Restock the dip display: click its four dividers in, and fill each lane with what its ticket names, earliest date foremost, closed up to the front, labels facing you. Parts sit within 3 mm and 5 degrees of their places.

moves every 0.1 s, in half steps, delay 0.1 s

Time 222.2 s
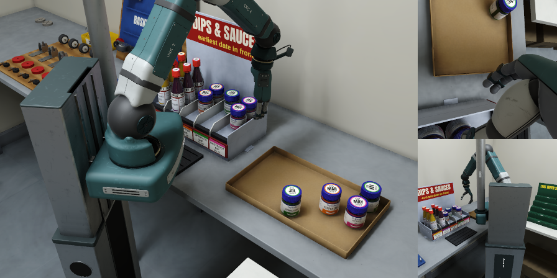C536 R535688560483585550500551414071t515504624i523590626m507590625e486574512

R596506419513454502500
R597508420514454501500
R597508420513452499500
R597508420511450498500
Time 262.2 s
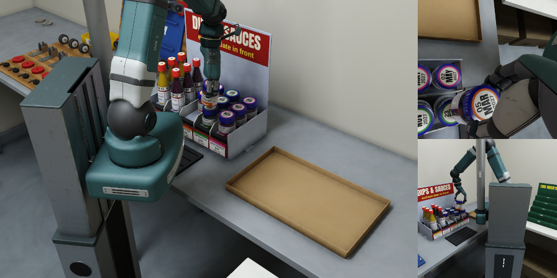C536 R493676575489591540497540408047t515517624i524579626m506579625e465567513

R436528564493506492500
R459548544495506496500
R483556522
R497550507
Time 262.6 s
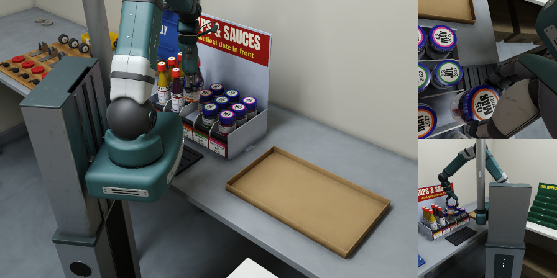C536 R479682589495594535495535406047t515516624i524579626m506579625e461573525

R502528499t502517497m500492498
R502510496
hold
hold
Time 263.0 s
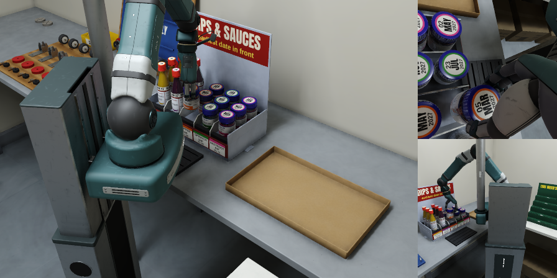C536 R478689590496594535495535406047t515516624i524579626m506579625e462576529

R504514502502504499500
R508530505503506498500
R509536506503506498500
R508534505502506499500
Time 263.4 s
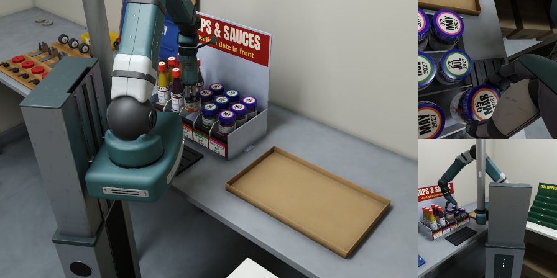C536 R479692590497593536493536407047t515516624i524579626m506579625e463578531

R504532502
R502530499
R500524500
R499516498
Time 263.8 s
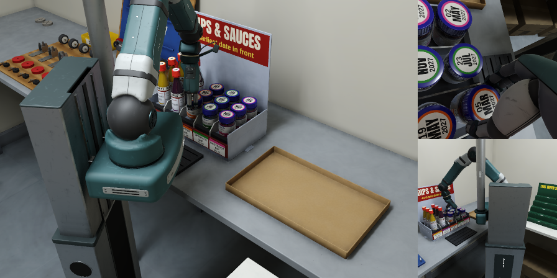C536 R481700591499593537491537407047t515516624i524579626m506579625e464581534

R499510498
R499506498
hold
hold
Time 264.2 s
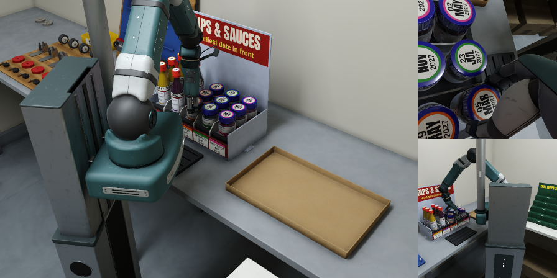C536 R481703591499593537491537407047t515516624i524579626m506579625e464582536

R500502500t501509499i499495499m500496499
Rt501500500i500500501m500499500
Rt500498500i500502500m500502500
Rt500497500i500504500m500505500
Rt500490500i500510499m500511500
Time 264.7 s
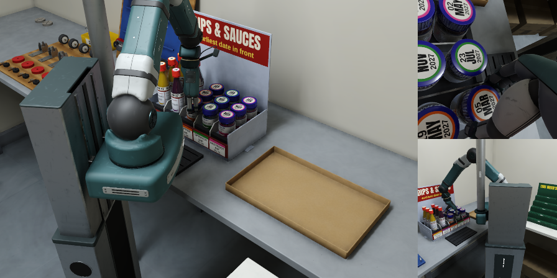C536 R481703591499593537491537407051t515514624i524580626m506580625e464583536

Rt500490500m500508500
Ri500505500
hold
R500498500
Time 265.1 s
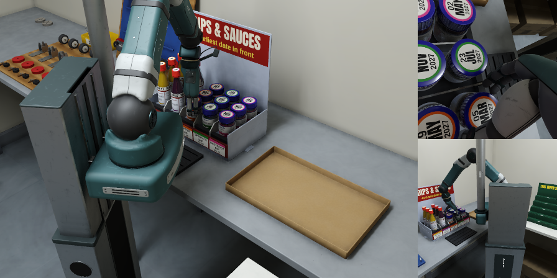C536 R481703591499593537491537407070t515503624i524589625m507588625e464583536

R500494500t500501500
R500490500t500502500
R500486500i499499500
R500480500
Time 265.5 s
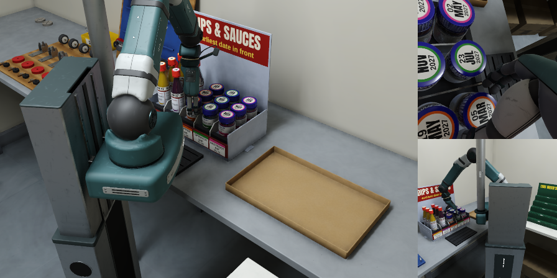C536 R481701591499593537491537407070t515504624i524589626m507588625e464582535

R500470500
R501458497
R499448494
R498430492504496500500
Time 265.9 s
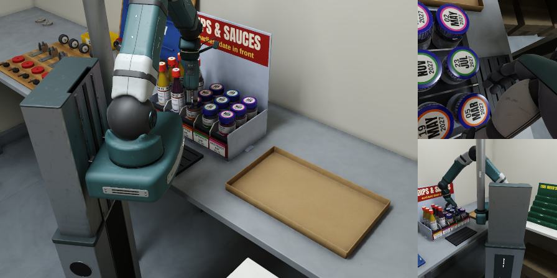C536 R481694591499593537491537408069t515505624i523588626m507588625e463579532

R498410492512488500500
R493396485517480501500
R483388475521472499500
R471394464521468499500
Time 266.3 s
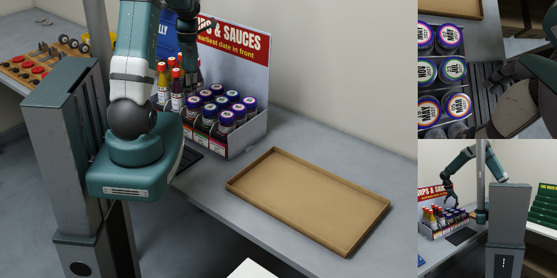C536 R479674588494589546500546411069t515505624i523588626m507588625e460570519

R457410449520468497500
R454436444518468499500
R455462445515472498500
R467482461509480499500
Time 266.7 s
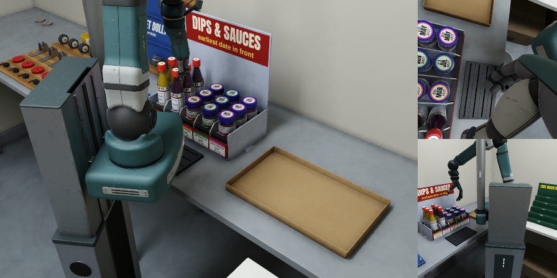C536 R470657578483581556521558421069t515505624i523588626m507588625e453560495

R484494482
R496500498500498500500
hold
hold
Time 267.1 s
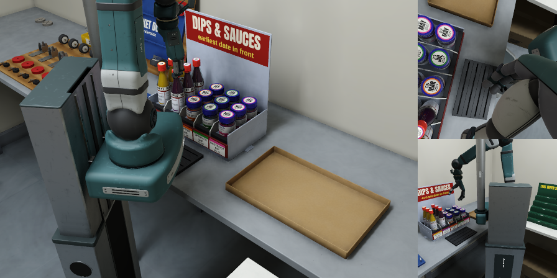C536 R467655575480580557526560425069t515505624i523588626m507588625e451558486

hold
hold
hold
hold
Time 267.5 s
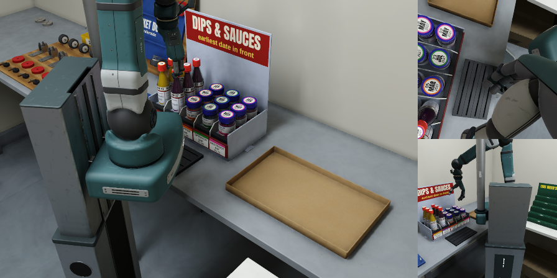C536 R467655575480580557526560425069t515505624i523588626m507588625e451558486

hold
hold
hold
hold
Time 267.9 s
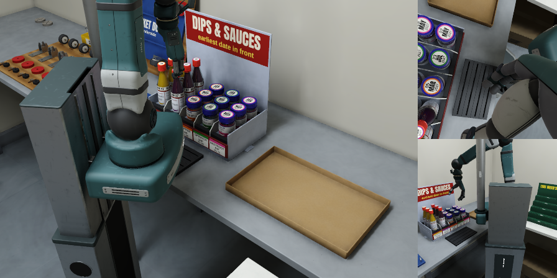C536 R467655575480580557526560425069t515505624i523588626m507588625e451558486

done
